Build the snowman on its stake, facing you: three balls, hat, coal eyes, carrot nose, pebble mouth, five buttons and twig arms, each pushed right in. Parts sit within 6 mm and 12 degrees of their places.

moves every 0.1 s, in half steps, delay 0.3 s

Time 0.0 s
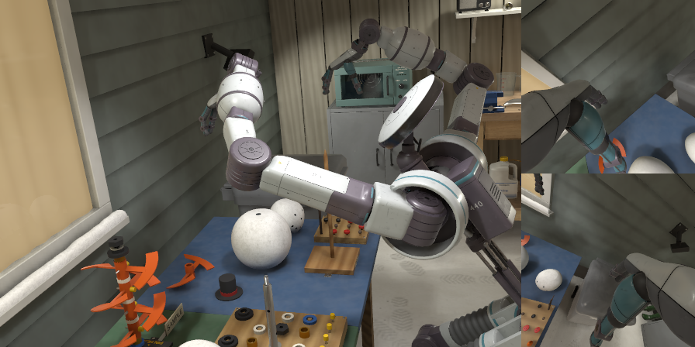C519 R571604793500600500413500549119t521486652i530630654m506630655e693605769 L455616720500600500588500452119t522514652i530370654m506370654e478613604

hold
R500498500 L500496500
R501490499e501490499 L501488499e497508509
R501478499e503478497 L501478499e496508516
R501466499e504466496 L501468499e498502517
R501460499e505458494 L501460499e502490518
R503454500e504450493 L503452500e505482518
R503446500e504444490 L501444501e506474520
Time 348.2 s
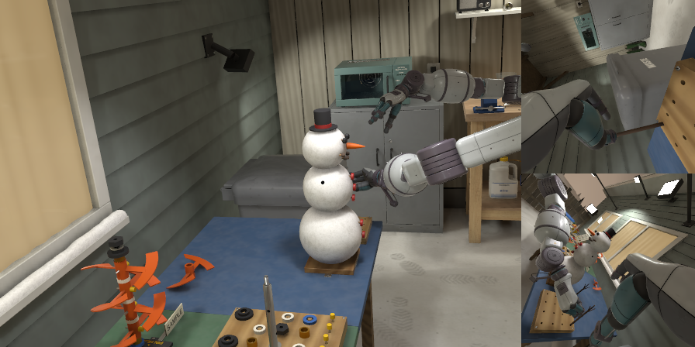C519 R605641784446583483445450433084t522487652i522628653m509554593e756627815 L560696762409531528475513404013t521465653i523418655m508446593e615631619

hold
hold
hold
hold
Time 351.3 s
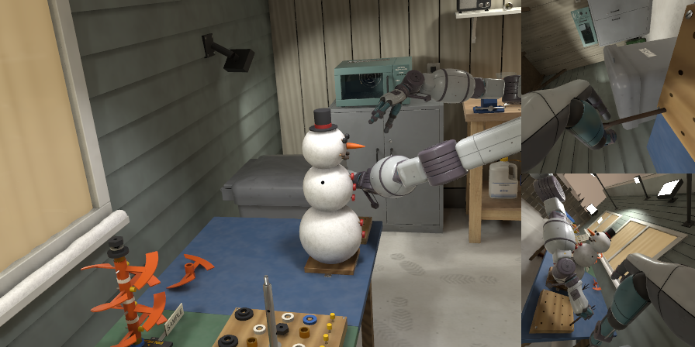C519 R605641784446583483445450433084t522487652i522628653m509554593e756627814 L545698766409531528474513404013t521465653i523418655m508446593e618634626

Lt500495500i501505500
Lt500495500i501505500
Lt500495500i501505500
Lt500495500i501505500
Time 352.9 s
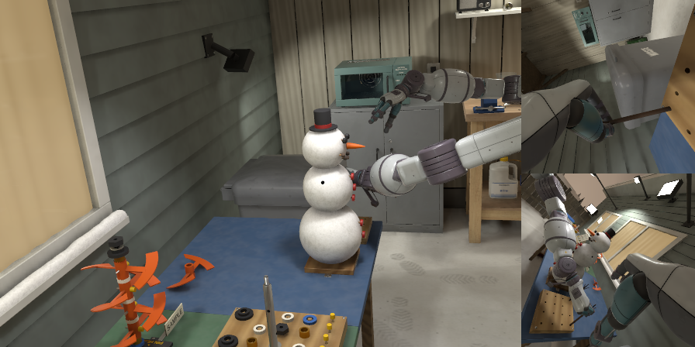C519 R605641784446583483445450433084t522487652i522628653m509554593e756627814 L546692766409530529474513404000t521452653i525431654m509446586e616629624

L582452451505484489500t502493498i501507498e481454447
L599468442508482486500i501508498m500499497e487472447
L599470442508482486500t501492498i501507498e492482451
L600472443508480486500e494492456
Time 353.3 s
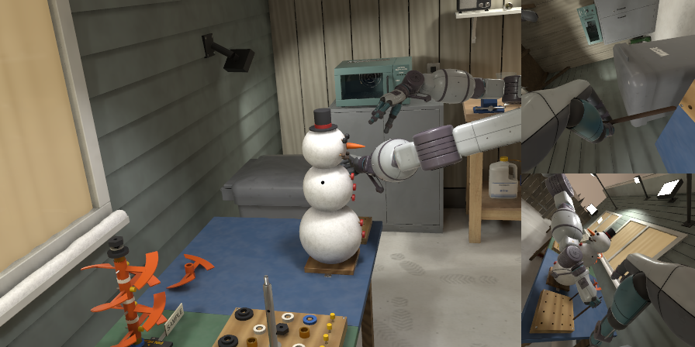C519 R605641784446583483445450433084t522487652i522628653m509554593e756627815 L554679761409533525479516403000t521452653i525431654m509445581e611617616

L599470445507480487500e497498462
L599470445507480487500e498504468
L596468439510480487500e499506469
L591468432508478486500e500508467
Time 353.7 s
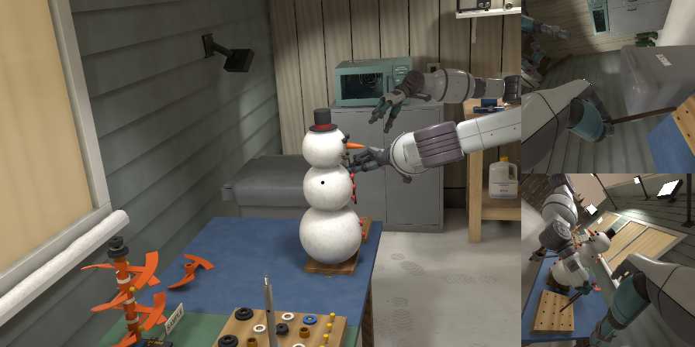C519 R605641783446583483445450433084t522487652i522628653m509554593e756627814 L574673749410541516493523403000t521452653i525431654m509444579e610614606

L578462423509478484500e503508462
L561460412509476484500e503506450
L541464401509476484500e504502438
L517464395509476484500e505496425
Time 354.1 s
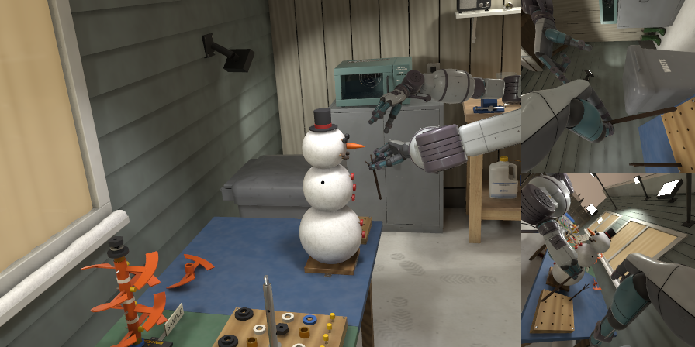C519 R605640784446583483445450433084t522487652i522628653m509554593e756627815 L593667735413549507509528404000t521452653i525431655m509444579e610615599

L495464391509476484500e509490412
L477466387508478486500e511486403
L467468389507480487500e517480398
L461470389508480486500e521478396
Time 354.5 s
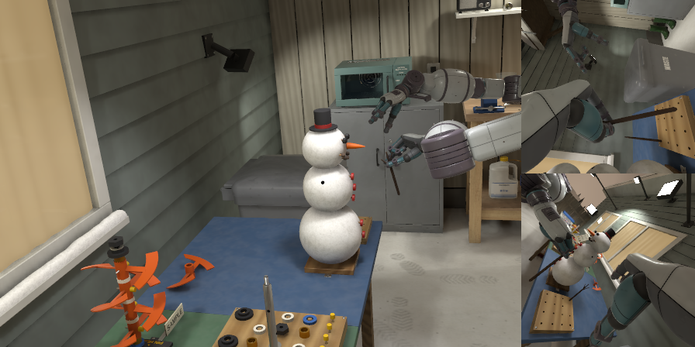C519 R605641784446583483445450433084t522487652i522628653m509554593e756627814 L600660715419559498526533409000t521452653i525431655m509444579e611615583

L460466391508480486500e527474396
L461468389507480487500e532474396
L463466391507480487500e538472398
L463468391508480486500e542468400
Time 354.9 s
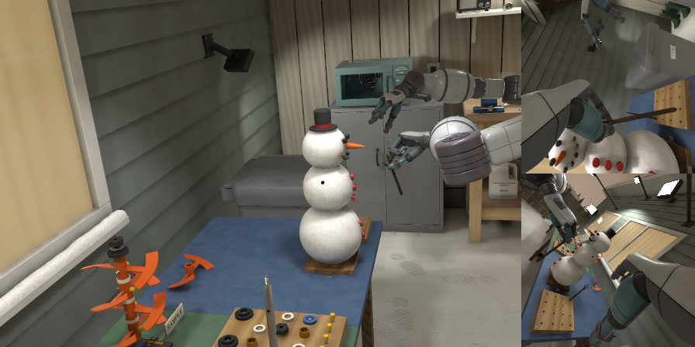C519 R605640784446582483445450433084t522487652i522628653m509554593e756627815 L594653693426567491541535416000t521452653i525431655m509444579e615610562

L462470392508480486500e547468401
L463470391507482487500e552470404
R498500496500502500500t500506502i500498501 L462464392508482488500e558468406
R492514473497508500500t500510501i500495501 L463468391508482486500e561470412
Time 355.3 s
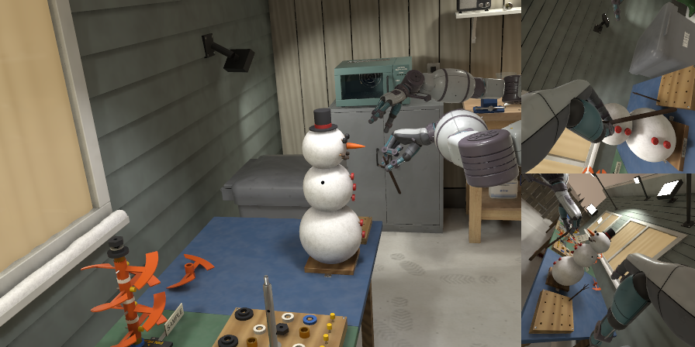C519 R605641784446583483445450433084t522487652i522628653m509554593e756627814 L587647670435574486555534424000t521452653i525431655m509444579e623604541

R481528447492516500500t500513501i500491501 L462468392508480486500e563470416
R474542423489522500500t500512500i500490501 L461470389508480486500e564472423
R468544415487526502500t499510500i499490500 L457468394507482487500e563474430
R471544417487524502500t499510500i499490500 L455474405507482487500e552480448
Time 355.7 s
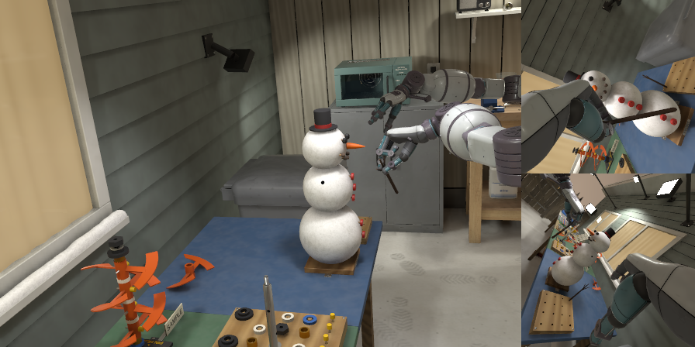C519 R604642781446582484442449436075t522494654i522624654m509554593e757628814 L580641648444581482567532434000t521452653i525431655m509444579e635598522

R474538423489522503500t500511500i500489500 L450472422507482487500e539482462
R477536429490520502500t500511500i500489500e478540482 L443476435507484487500e525484477
R477538429490520502500t500510500i500489500e475590463 L433480448507484487500
R475538430489520500500t500509500i500489500e473622444 L424482458508482488500
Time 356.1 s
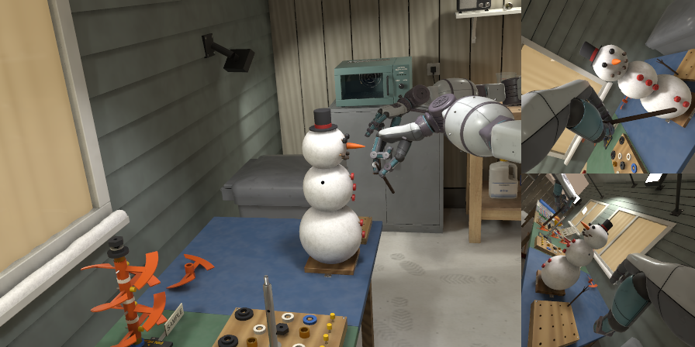C519 R597651764443581486433444451055t521507653i521611655m509554593e754630813 L571635628454587480578529445000t521452653i525431655m509444579e646594511

R472538424489522503500t500509500i500489500 L410482473508482488500
R468540420489526503500t500509500i501489500 L398482486507480487500
R469548413487528502500t500509500i501489500e463650385 L387486500508480486500e444492557
R466548413487528502500t500509500i501489500e462640374 L383488510507482487500e438490565
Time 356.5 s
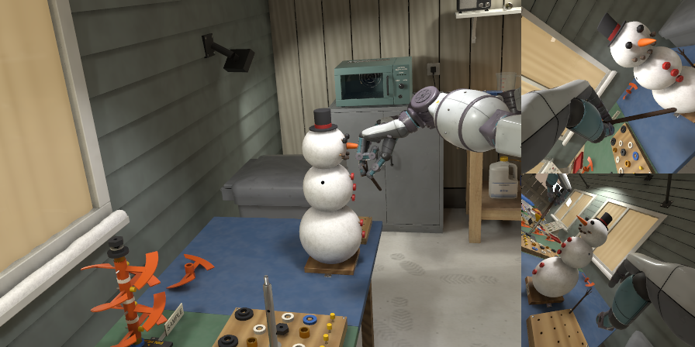C519 R593658750441580488427441465037t521519653i521597655m509554593e748651804 L558632618465591480587524456000t521452653i525431655m509444579e646592511

R468546412487528502500t500509500i501495500 L382492518508482488500e437490573
R469550408489528500500t500503500i500496500 L386496524508482488500
R468550406487530502500t500504500i500498500 L406502532505486491500
R466550405487530502500t500502499i500496499m500500499 L447512538503492497500t502493498
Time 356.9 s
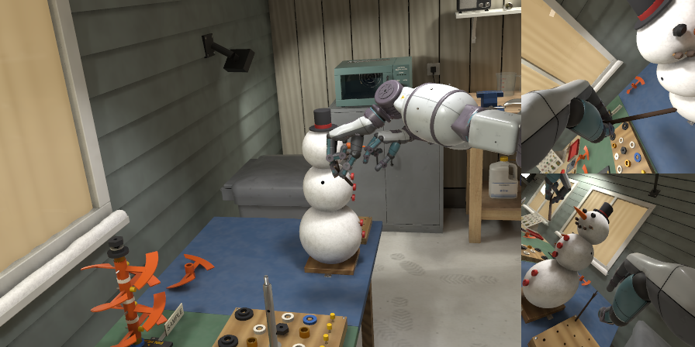C519 R586667733438578491424438484019t521529654i523584655m509554593e740679779 L536629618477596481594516469000t521452653i525431655m509444579e633590524

R469548410489528500500t500501500i500499500m499500500 L484520537500496500500
R475538421492522500500t500501500i500498500e482554356 L504516528
R484526444494516500500t500504499i500496499m500500499e488526411 L505508518
R492514473t500501500i500501500m500501500e495510462 L502506510
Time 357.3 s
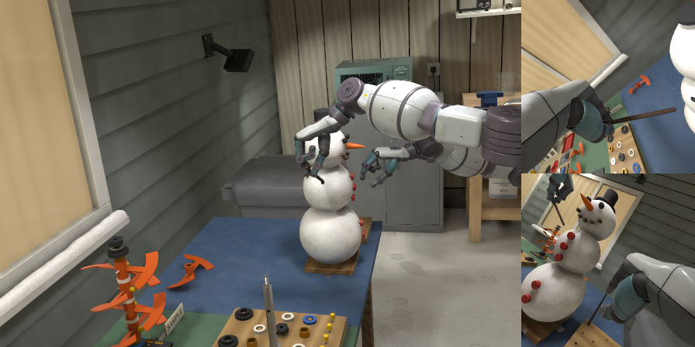C519 R579677716437577496423437506013t521534653i523581654m509554593e734699744 L520630625485597484597511478000t521452653i525431655m509444579e625591537

Ri500501500e498502490 L500504508
Rm500500501
R500502500
hold
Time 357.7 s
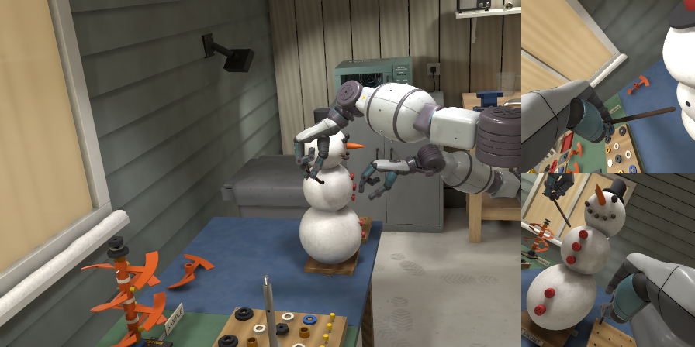C519 R576681706436577499424437516011t521536653i523580654m508554592e733703732 L521632627484597483597512478000t522452653i525431655m509444579e624591538

hold
L503502511
L506506522
L508508527
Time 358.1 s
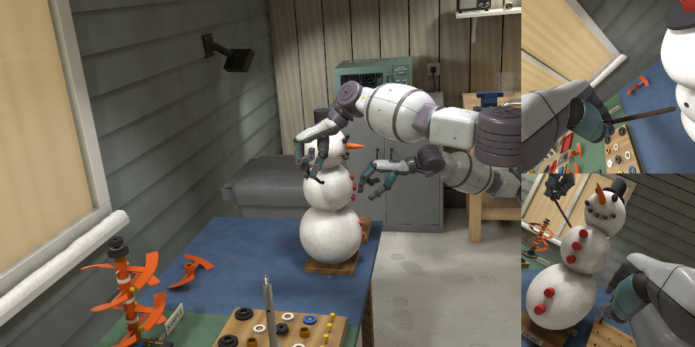C519 R576682706436577499424437515012t521535653i523581655m509554593e733703733 L521632628484597483597512478000t522452653i525431655m509444579e624591538

L506510520
L505508515e496496507
L505510513
L506508511503498500500
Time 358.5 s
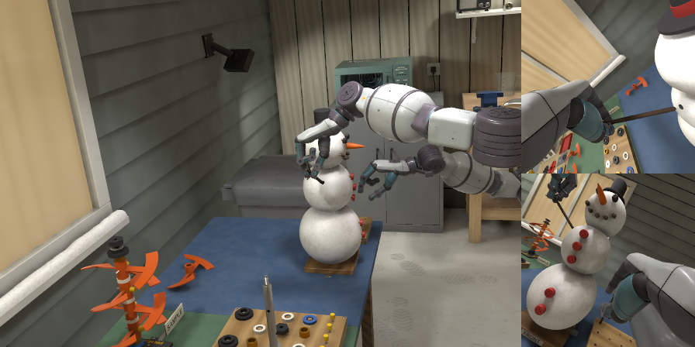C519 R576682707436577499424437515012t521535653i523581655m509554593e733703733 L522633632484597483597512478000t522452653i525431655m509444579e622592541

L507512510506498500500
L504508507
hold
L500500500
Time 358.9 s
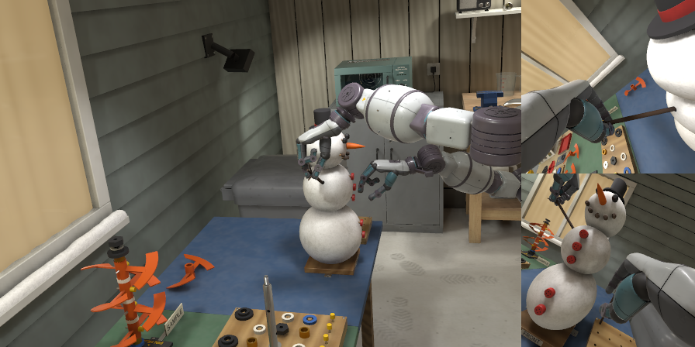C519 R576682706436577499424437515012t521535653i523581655m509554593e733703733 L523635634484597484597512479000t522452653i525431655m509444579e622592541

hold
hold
L505508510501498499500
L508516521
L511524532
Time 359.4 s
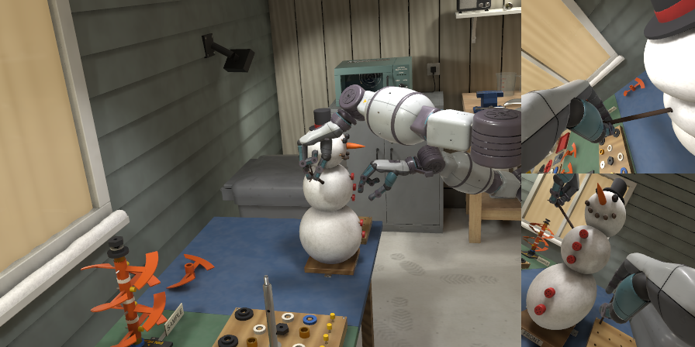C519 R576682706436577499424437515012t521535653i523581655m509554593e733703733 L524636635484598485597512479000t522452653i525431655m509444579e622593541

L512524536
L511520535
L509516528t502494498i501505498
L506508517t500498499i500502499
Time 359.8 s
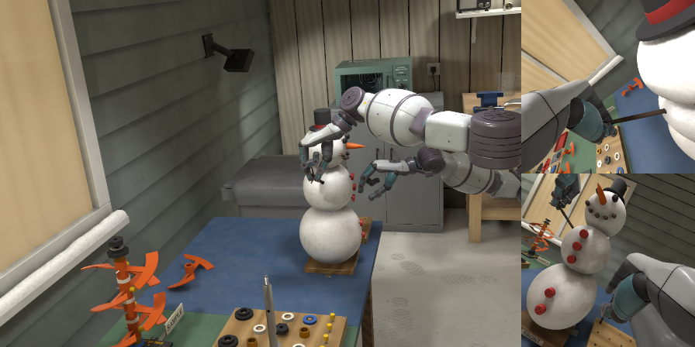C519 R576682706436577499424437515012t521535653i523581655m509554593e733703733 L525640639485598486597512480000t522452653i525431655m509444579e621595544

Lt500501500i500499500
hold
Lt501501500i500499500
Lt501501500i500499500
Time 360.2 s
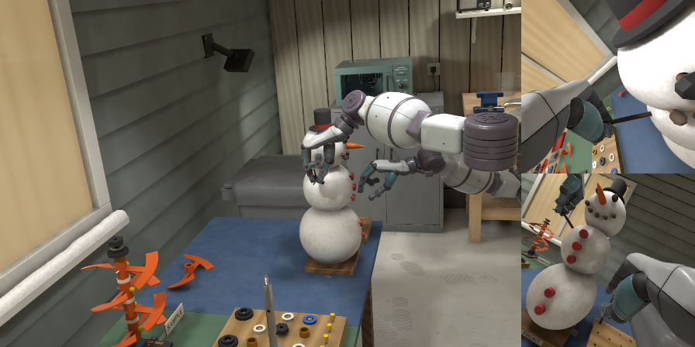C519 R576682706436577499424437515012t521535653i523581655m509554593e732703733 L527642644485598485597512480000t521452653i524431654m509444579e619596546

Lt501503500i500497500
Lt500508500i499493500m500501503
Lt500511500i499490500m500503505
Lm500501509
Lm500500505
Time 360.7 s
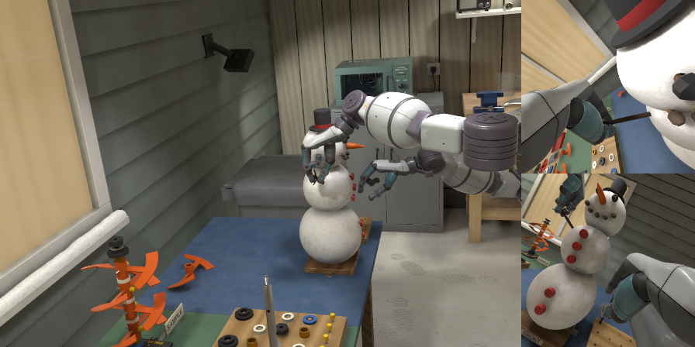C519 R576682706436577499424437515012t521535653i523581655m509554593e733703733 L527642644485598486597512480000t522456653i524427655m509445579e619596546

Lm500500503
Lm500500503
hold
Lm500500503
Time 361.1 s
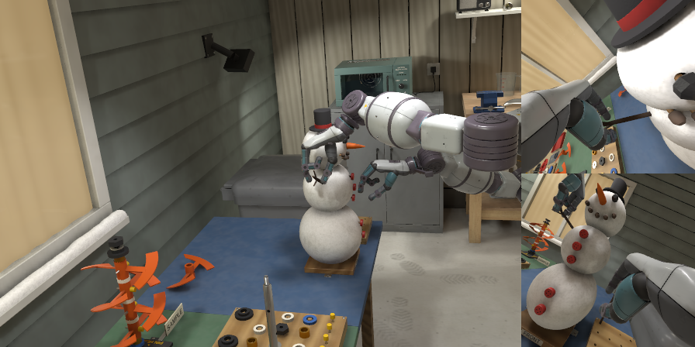C519 R576682706436577499424437515012t521535653i523581655m509554593e733703733 L527642644485598486597512480012t522465653i523419655m509447587e619596546

Lm500500503
hold
Lm500499502
R500502503506498503500 L503486508m500499502
R502506510516494504500 L511458521e493476510
R502510518526488505500 L528444529503500503500
R502512524531484505500 L550452523506502508500
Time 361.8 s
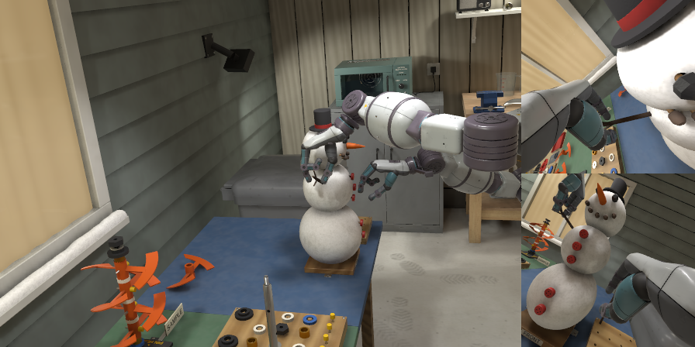C519 R576682706436577499424437514012t521535653i523581655m509554593e733703733 L527642644485598486597512480012t522465653i523419655m509446592e619596547

R501514523533482506500 L569490505512504514500
R496514518536482506500 L579532478515506519500
R492514514536484506500 L584566461519508521500e564542403
R489512514536484506500 L586578455520508522500e573544399
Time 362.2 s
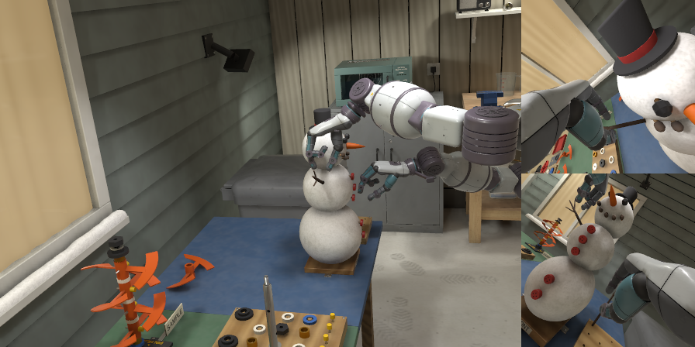C519 R576684711433574508426433494012t521535653i523581655m509554593e734699745 L536633649479597490596518479013t522465653i523419655m509446593e621593543

R486512517536482506500 L585578459520508522500e577544407
R486516517536482506500 L582586465520508522500e577548416
R482512516534482508500 L574590471521510525500e574548427
R481514512534484505500 L567598473522510526500e570550440
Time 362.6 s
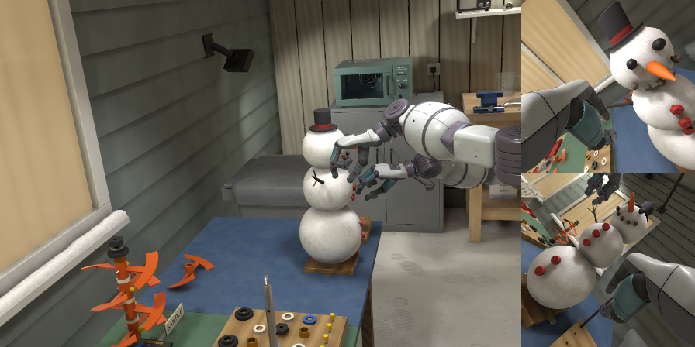C519 R574686714428567519431435469012t521535653i523581655m509554593e734692758 L552647641464593504591536478013t522465653i523419655m509446593e634602524

R479514511534484505500 L553608479523510525500e561556456
R476510511536482506500 L538610486525510526500e549562475
R476514511536482506500 L523610497521508525500e532564489
R472514512534482505500 L509598505516508521500e516560507
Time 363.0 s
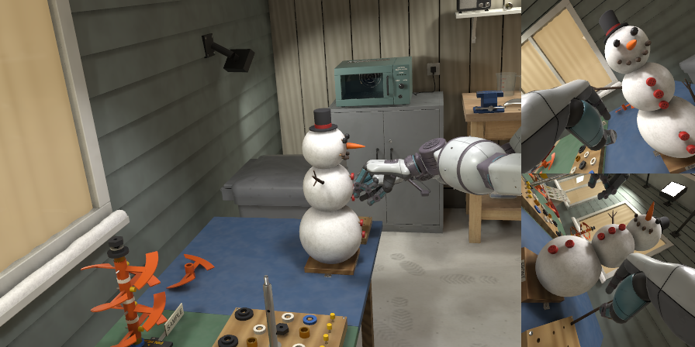C519 R570688718423558526438443446012t521535653i523581655m509554593e730685768 L565664637449584520581555479013t522465653i523419655m509446593e648612512

R471512511533482506500 L500568508512506514500
R472514512534484505500 L499536504
R473516508534484505500
R472510509536482506500
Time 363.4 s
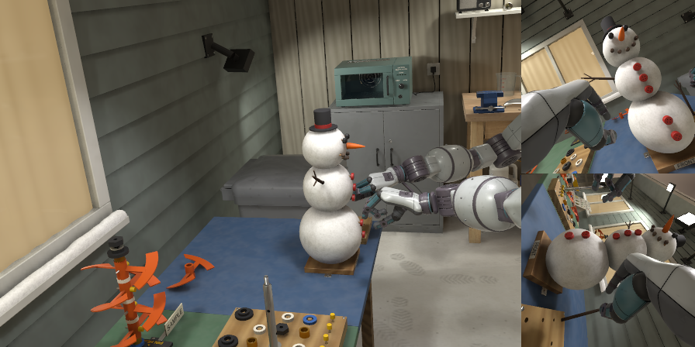C519 R564690720417548530448456426012t521535653i523581655m509554593e724676776 L567682638439573532572568483013t522465653i523419655m509446593e652623512

R468514511536482506500
R459518514534482505500
R455520515527486503500
R452514518517492502500
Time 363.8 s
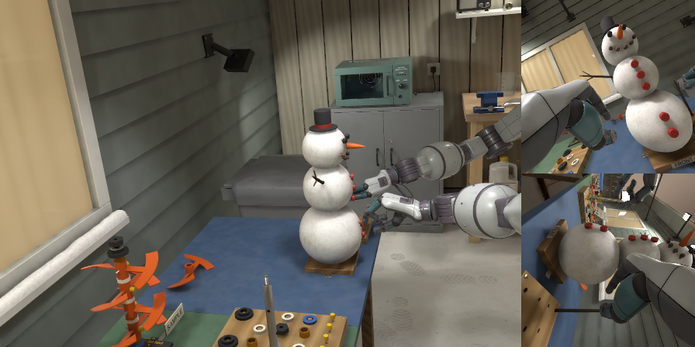C519 R558692722412536531459475412012t521535653i523581655m509554593e717668782 L567683638439572533571568483013t522465653i523419655m509446593e652624512

R461514512
R471506508
R483504503501498499500
hold
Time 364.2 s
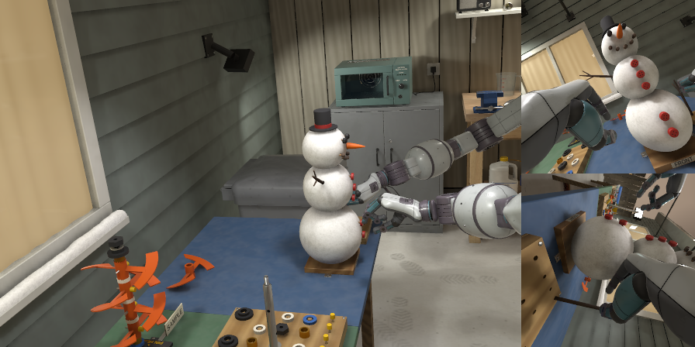C519 R549696725409530529465487407012t521535653i523581655m509554593e708662782 L567684638439572533571568483013t522465653i523419655m509446593e652624512

R497502503500500500500
R500502500
hold
hold
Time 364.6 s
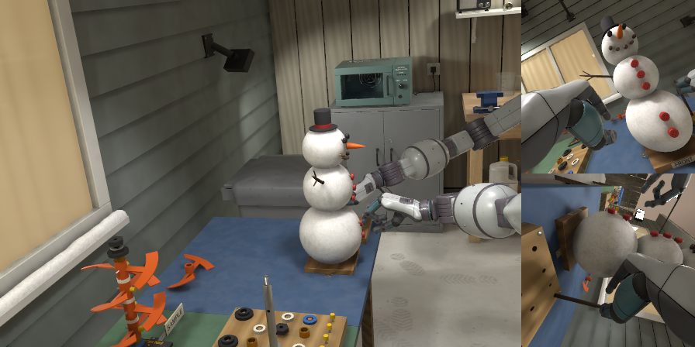C519 R547696726409530529466487407012t521535653i523581655m509554593e706661782 L567683638439572533571568483013t522465653i523419655m509446593e652624512

hold
R480498509
R464496515501500499500
R455494518
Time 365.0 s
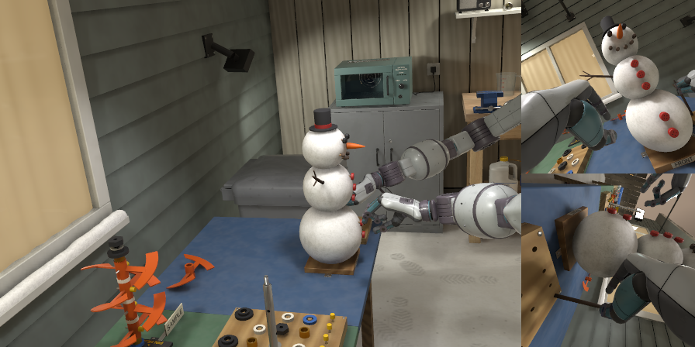C519 R547696726409530529466487407012t521535653i523581655m509554593e706661781 L567683638439572533571568483013t522465653i523419655m509446593e652624512

R459500514
R462502514
R466500509
R479498505
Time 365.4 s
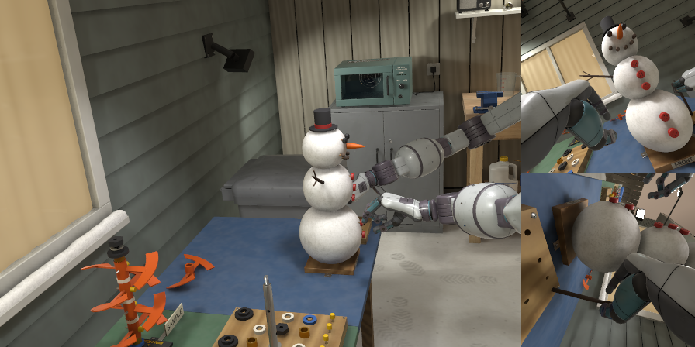C519 R539696729409531529466488407012t521535653i523581655m509554593e700658780 L567684638439572533571568483013t522465653i523419655m509446593e652624512

hold
hold
Rt500502500
Rt500506500i500496500
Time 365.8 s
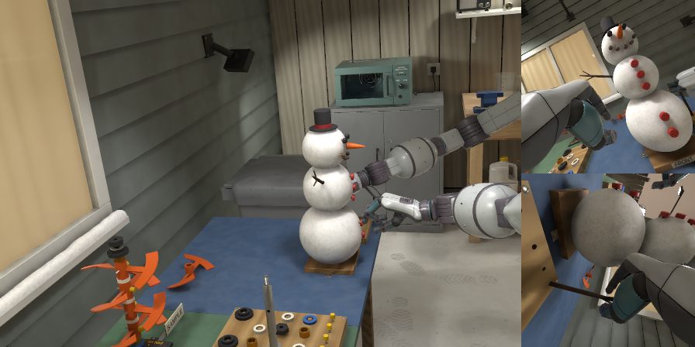C519 R534696730409531529466488407012t521535653i523581655m509554593e696657778 L567683638439572533571568483013t522465653i523419655m509446593e652624512

R499500501
Rt500505500
Rt500505500i500496500
Rt500504500i500496500
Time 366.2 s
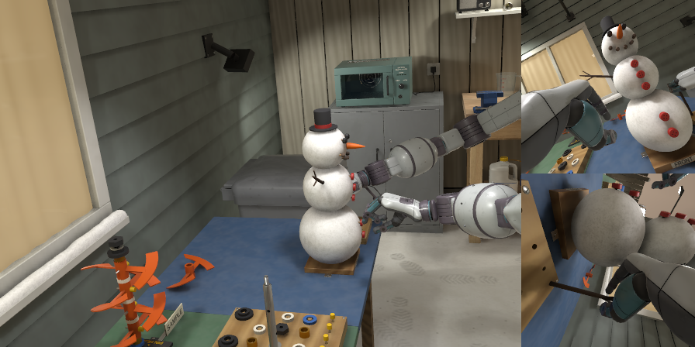C519 R534695730409531529466488407007t521539653i523578655m509554593e696656778 L567683638439572533571568483013t522465653i523419655m509446593e652624512

Rt500504500
Rt500505500i501496500
Ri501496500
Rt500505500i501496500
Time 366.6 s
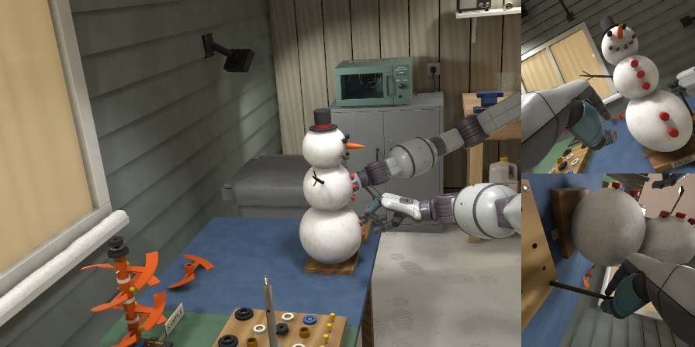C519 R534695730409531529466488407000t522544653i524574655m509554593e696656778 L567683638439572533571568483013t522465653i523419655m509446593e652624512

Rt500501500i500499500
Rt500504498i500497498m500500499
Rt501507497i501493497m500499496
Rt501509497i501491497
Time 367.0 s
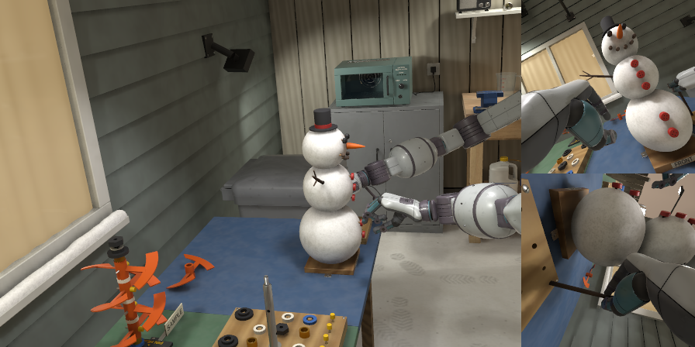C519 R534695730409531529466488407000t521547654i525572655m509554593e696656778 L567683638439572533571568483013t522465653i523419655m509446593e652624512

R500498500i501492498m500500496
R499492499m500500496
R499482499501500499500m500500496
R499464499m500500496
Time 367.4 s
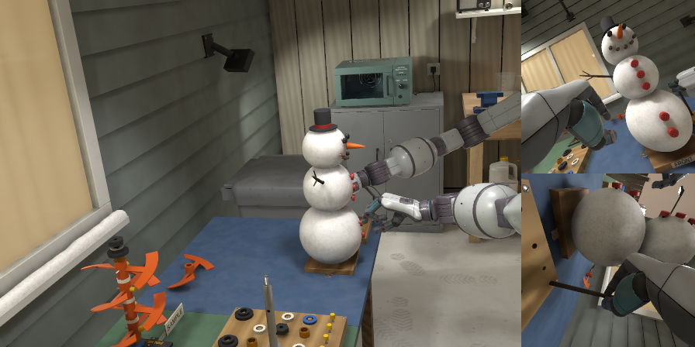C519 R534695730409531529466488407000t522548653i524570654m509553589e696656778 L567683638439572533571568483013t522465653i523419655m509446593e652624512

R500448500
R501432501496504499500m500500496
R503420508491510495500
R505422515484518493500m500500496
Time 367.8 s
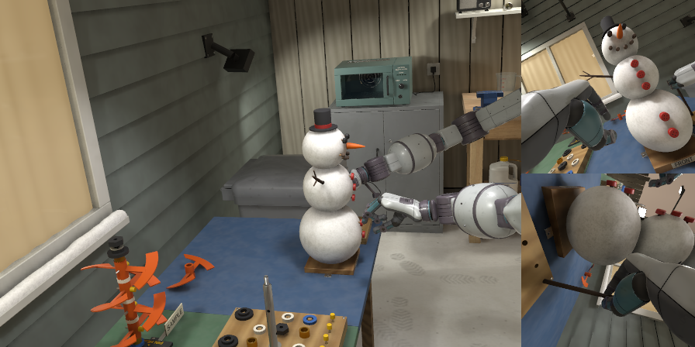C519 R534689730410531529466489407000t522548653i524570654m509554584e695651781 L567683638439572533571568483013t522465653i523419655m509446593e652624512

R506436522480526492500
R509454525477530489500
R508452527477530489500m500502498e499484510
R506450525477530489500e496482507
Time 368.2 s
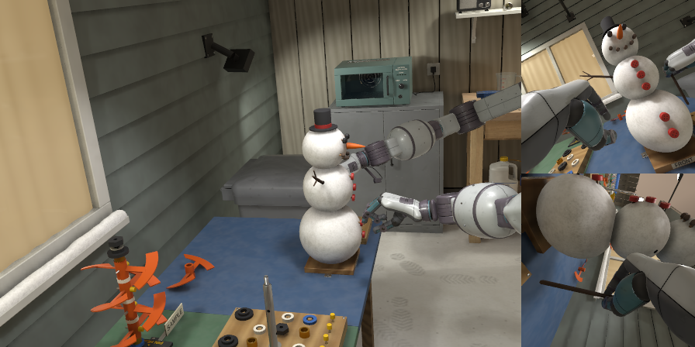C519 R535675733415538536455482413000t521548653i524570654m509554580e694643786 L567683638439572533571568483013t522465653i523419655m509446593e652624512

R508456527477530489500
R509456525477530489500
R509454525477530489500
R509454522477530489500
